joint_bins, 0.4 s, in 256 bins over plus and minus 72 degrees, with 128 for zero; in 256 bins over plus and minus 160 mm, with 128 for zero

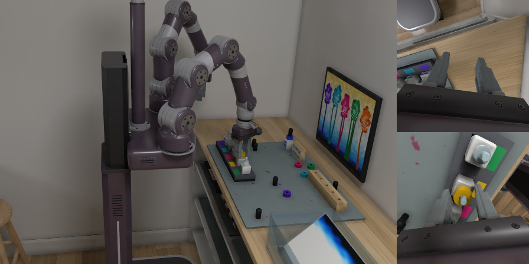R joints -32 21 33 100 0 26 -91, 362 4 87, 0 0 -100, -84 -54 0, 41. L joints 45 -4 26 119 0 38 -72, 256 387 204, 0 0 -100, 45 89 0, 46. Torso joints 703. Base. Camera -152 -1610 898, 18 90 -40, 98 -18 4

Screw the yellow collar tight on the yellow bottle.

128 128 128 128 128 128 125 53 128 128 128 128 128 128 128 126 128 128 128 128
